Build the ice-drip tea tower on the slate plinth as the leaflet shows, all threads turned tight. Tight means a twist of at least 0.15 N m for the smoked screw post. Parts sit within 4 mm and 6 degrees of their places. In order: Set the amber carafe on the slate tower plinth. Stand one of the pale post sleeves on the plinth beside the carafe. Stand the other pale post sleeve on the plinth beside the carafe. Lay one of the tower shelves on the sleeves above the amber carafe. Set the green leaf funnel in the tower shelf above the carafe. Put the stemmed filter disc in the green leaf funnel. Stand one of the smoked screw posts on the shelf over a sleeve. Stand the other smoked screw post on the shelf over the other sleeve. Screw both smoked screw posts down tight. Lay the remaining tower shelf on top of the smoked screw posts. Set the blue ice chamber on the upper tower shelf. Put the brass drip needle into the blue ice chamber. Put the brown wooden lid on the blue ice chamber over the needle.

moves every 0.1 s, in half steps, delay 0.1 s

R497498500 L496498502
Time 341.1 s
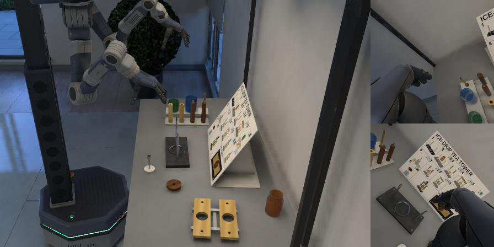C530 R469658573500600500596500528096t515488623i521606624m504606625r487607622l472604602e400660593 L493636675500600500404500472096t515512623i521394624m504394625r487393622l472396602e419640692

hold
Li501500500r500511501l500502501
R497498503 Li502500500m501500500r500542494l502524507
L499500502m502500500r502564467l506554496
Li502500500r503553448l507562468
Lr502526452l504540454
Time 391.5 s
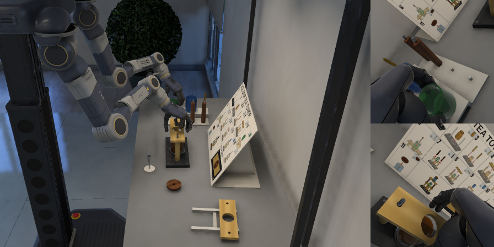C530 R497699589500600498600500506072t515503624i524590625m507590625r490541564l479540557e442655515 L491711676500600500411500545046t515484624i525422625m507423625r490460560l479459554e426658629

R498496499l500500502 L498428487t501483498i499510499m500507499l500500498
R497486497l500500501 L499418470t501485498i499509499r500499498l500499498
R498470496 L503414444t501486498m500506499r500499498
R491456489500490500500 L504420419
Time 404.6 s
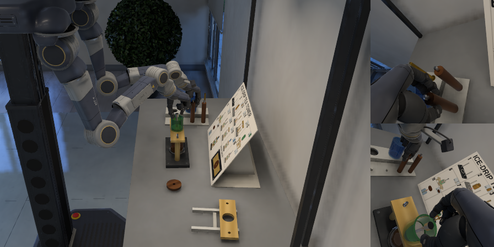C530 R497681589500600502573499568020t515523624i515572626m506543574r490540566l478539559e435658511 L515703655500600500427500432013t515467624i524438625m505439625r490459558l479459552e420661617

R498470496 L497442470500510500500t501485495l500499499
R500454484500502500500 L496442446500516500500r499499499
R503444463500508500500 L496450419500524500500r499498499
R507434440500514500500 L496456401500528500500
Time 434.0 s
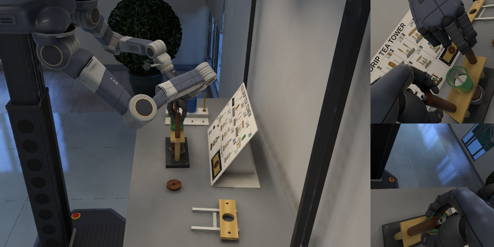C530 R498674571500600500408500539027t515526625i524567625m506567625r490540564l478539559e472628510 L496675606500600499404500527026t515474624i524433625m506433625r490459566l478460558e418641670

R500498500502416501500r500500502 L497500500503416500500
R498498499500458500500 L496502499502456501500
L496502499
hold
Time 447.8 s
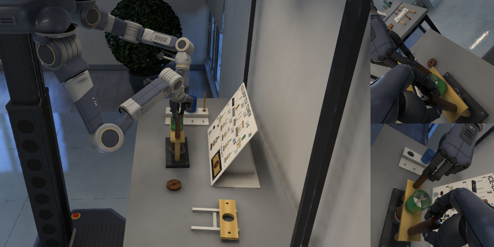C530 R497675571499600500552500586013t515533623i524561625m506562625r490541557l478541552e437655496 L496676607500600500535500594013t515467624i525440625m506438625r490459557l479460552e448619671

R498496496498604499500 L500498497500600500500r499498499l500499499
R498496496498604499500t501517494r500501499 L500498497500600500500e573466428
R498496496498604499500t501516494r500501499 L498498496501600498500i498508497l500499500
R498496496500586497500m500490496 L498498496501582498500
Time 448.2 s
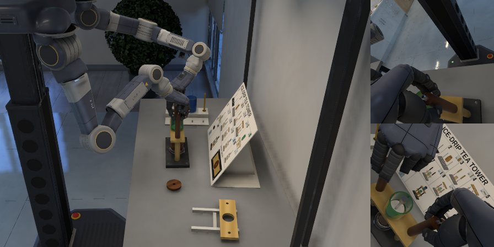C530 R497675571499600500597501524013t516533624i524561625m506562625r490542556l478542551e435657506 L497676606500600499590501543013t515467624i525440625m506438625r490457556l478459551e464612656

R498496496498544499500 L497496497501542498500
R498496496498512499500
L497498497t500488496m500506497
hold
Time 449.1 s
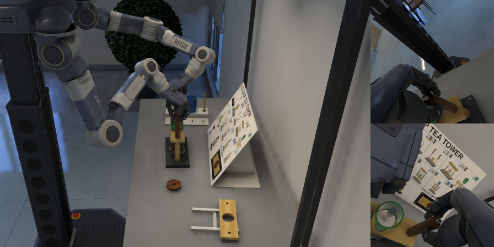C530 R498675571500600500600500506017t516531624i524563626m506563626r490543556l478542551e436657505 L497675606500600500596500529017t516469624i525438626m506437626r490457556l478458551e463611657

R497500497499394502500t500496500i500503500 L497498500500400500500t500505500i500494500m500496500r500501502l500501501e442528563
R497500500500392500500t500498500m500503500 L499500502500400500500t500505500i499496500m500497500r500502504l501502503
R500500500500392500500i500501500 L496500502500400500500t500503500r501503505l501502506e420530561
R500500497502394501500m500501500r500499502l500499501 L497500500500400500500t500501500r500501506l500501504
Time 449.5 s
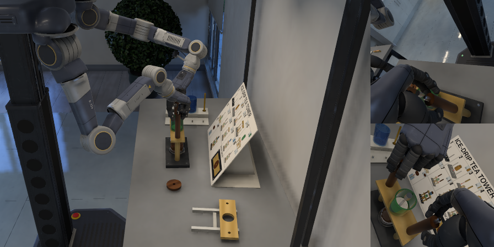C530 R497675571500600499567501574024t516527624i524566626m506567625r490543556l478542551e437654496 L496675606500600501550499587027t515474624i525433626m506433625r490459559l478460553e448618671

R500500497502394501500t499499501i500501500r500499504l500499504 L497500500500400500500t500499500l500500502e414526547
R500500497503394500500i500501500l501498506 L496498499498400499500r500500504l500500502
R500498497502396501500r500499506 L496498499498402499500r500500502e427514532
R500496500502398501500l500500502 L494500498500404500500r500500502e433534510
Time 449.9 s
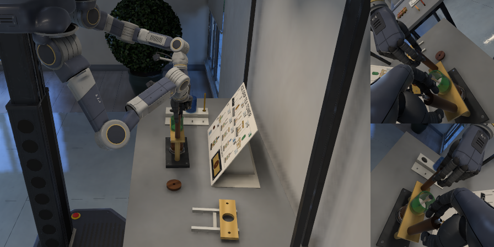C530 R498675570501600499494502600026t515526624i524567625m506567625r490542560l478540555e454643492 L496676606500600500476499597027t515474624i524432626m506433625r490460564l478460557e430623680

R502496501503402503500r500499505l500500502 L494500498500406500500l500500502e441554488
R500498500503404503500r500499503 L497498497500408500500r500500501
R498498499502402501500r500500502 L497498497500404500500l501500501
R498498499500398500500l500500502 L497498497500400500500
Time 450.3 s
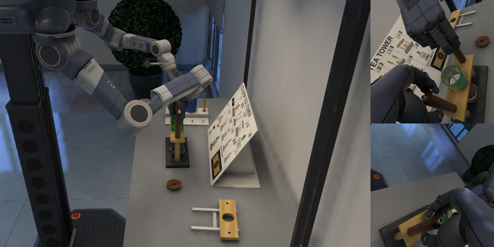C530 R498675571500600500427500569026t515526625i524567625m506567625r490540565l478540558e470631503 L496675606499600500418500558026t515474624i524432626m506433625r490460566l478460559e419635675

R500498500500396500500 L500498497501398498500l501501501
R500498500500406500500e534444577 L498500499503408500500
R498498499500446500500 L496502499502444501500
R498498499500484500500l501499500
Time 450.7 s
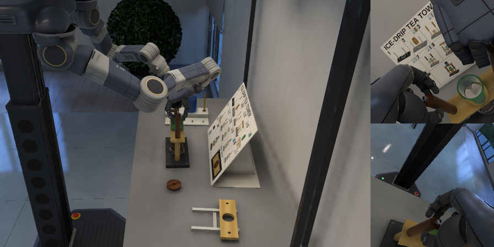C530 R498675571500600500400500505026t515526625i524567625m506567625r490540566l478540559e477620517 L496675606501600499400501492026t515474624i524432626m506433625r490460566l479461560e419648660

R498498499500498500500
hold
L497500500502500501500
hold
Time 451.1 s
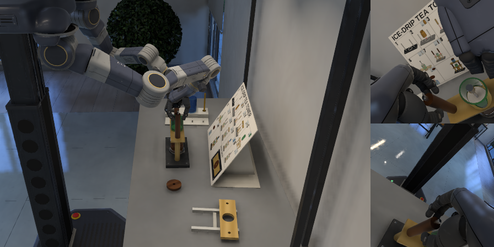C530 R498674571500600500400500502026t515526625i524567625m506567625r490540566l479539559e477620517 L496675606500600499401500489026t515474624i524432626m506433625r490460566l479461560e420649660

hold
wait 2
L498500499
L500502500
hold
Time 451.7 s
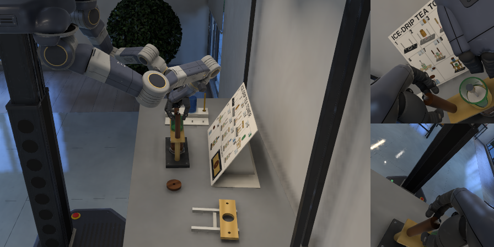C530 R498675571500600500400500502026t515526625i524567625m506567625r490540566l479539559e477620517 L496676606500600500401500489026t515474624i524432626m506433625r490460566l479461560e420649660

hold
Rt500502500i500499500 Li500502500m500501500
R497500497500502500500t500506500i500495500m500495500 L496498499500502500500t500496500i500506500m500505500
R497500497500504500500 L496500499500504500500i500506500
R498500499501504498500t500505500i500495500 L498500499500504500500t500496500i500506500m500505500
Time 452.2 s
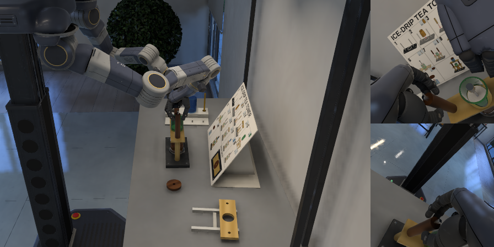C530 R498675571500600500400500503018t515530625i524564625m506564625r490540566l479539559e477620517 L496676606500600499400500490020t516471624i524437626m506436626r490460566l479461560e419648660

R498500499501506498500t500501500i500499500m501500500 L498500499500506500500t499496500i500502499m500501499
R497500497500508500500t501511496i499495498m500495498r500500499l500501499 L498500499500508500500
R497500497500514500500t502521492i498490497m500490496r500500497l500500498 L496500499500512500500t500496499i499505499m500504499l500500499
R497500497500540500500t503525490i498488496m499488495l501500497 L497498500501538498500t502485495i498510497m500509497r500500498l500500498
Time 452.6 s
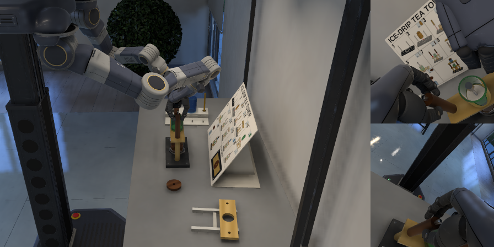C530 R498675571500600500401500510014t515533624i524561625m506563625r490540565l479539558e476622515 L496676606500600499400500497017t515469624i524438625m506437625r490460566l479461560e419648662

R496498499500570500500m499488495r500500497l501500497 L498498499500570500500t503475490i497516495m499514494r500500497l501500497
R496498499500590500500t503525491i498488496m499488495r500500497e464546429 L497498500500590500500t502474489m499513494
R497498497501600498500t503524491l500500498 L496498499500598500500t501476490r500500497l501499497
R497498497501600498500t503523491i498489496m500489495r499500497l500500498 L497498500500596500500t501477491m500511495r500500497
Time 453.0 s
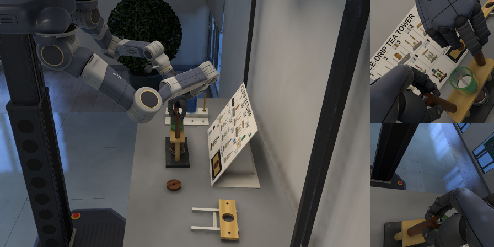C530 R498675571500600500426500568013t515534624i524561625m506562625r491540561l479539555e468632501 L496676606499600501417499556013t516467624i524440626m505439625r490460563l479461557e420634676

R496498499500596500500t502520493i498490497m500490496l500500498 L499498502499594502500t500480493i498513495m500510496l500500498
R496498499500596500500t502518493i498491497m500491496r500500497l500501498e433552458 L499496502497594500500t500482494i498513496r500500497l500500498
R498498499500598500500t502516494i499492497l500501498 L500496500498596499500t500484494i498511496m501508497l500500498
R498498499500600500500t501515495m500492497r500501498 L500498500498598499500t500486495r500499497l500499498
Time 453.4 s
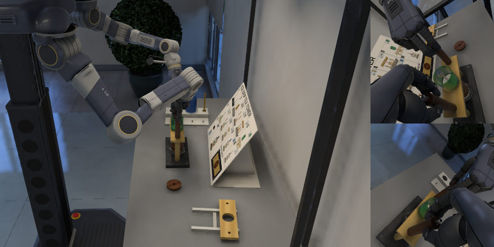C530 R498675571500600500491500600013t516534624i524562625m506563625r490540558l479540553e453644491 L496676606500600501474499597013t516467624i524440626m505439625r490460560l479460554e432622679

R497498500500602500500l500501499 L500498500500600500500t499487496i498509497m501507498l500499498
R497498500500604500500t501517494m500491496l500501499 L500496500500602500500t499487496r500499498l500499498
R497498500498604499500r500501499 L500498500500602500500e591470444
R497498500498604499500 L501498498500602500500t499487496m499507497r499499499l500499499
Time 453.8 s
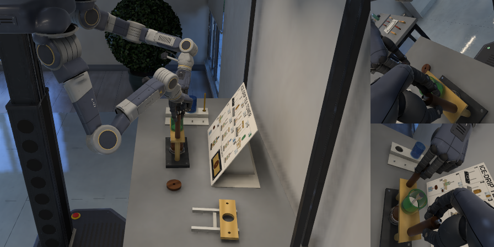C530 R497675571499600500564501577014t515533624i524561625m507563625r490541557l478541551e437655496 L496676606500600500548500588014t516468624i524440626m507439625r490459557l478459552e449618670

R498498499498604499500 L501498498502602501500t499488496i498508497m499506497e583464429
R498498499498604499500m499491496r499501499l500501499 L500498497502602501500
R498498499498604499500 L500496497500600500500i498509497r500499499e560470428
R498496499500574497500 L500496497500572500500t499486495i498510497m500507497
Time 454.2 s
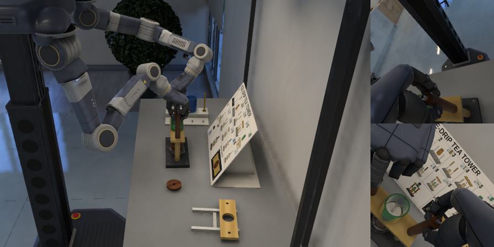C530 R497675571499600500600501508013t515533624i524561625m506563625r490542556l478542551e437657506 L496676606500600499595501530014t516468624i524440626m506439625r490458557l478459551e464611656

R498496499500532497500t502518494i498491497m499490496r500501500 L500496497503532500500t499483495i498511497m500509497r500499499
Li498512496
Lt499484495
Rt502517494i498492497m500492496 Lt499486496i498510497m500508497
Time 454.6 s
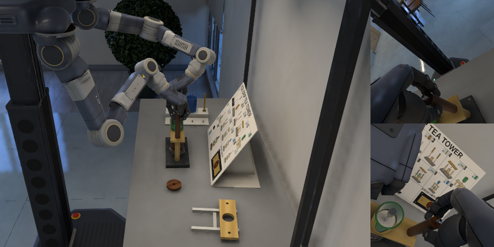C530 R497675572500600500600500494013t515533624i524561625m505562625r490543556l478542550e439656508 L497676606499600500599501517013t516468624i524440626m506439626r490457556l478458551e466610653

R498496496t501508498i499496499m500496499 Lt500494498i499504499m500503499
R498494496500498500500t500499500i500501500m500501500 L500496497501498498500t500501500i500499500m500499500
R498496496499468502500t499498500i500502500m500502500e494500479 L500496497501468498500t500502500i500498500m500498500
R498498496499426502500t499497500i500503500m500503500 L497498497501428498500t500503500i500497500m500497500e466518545
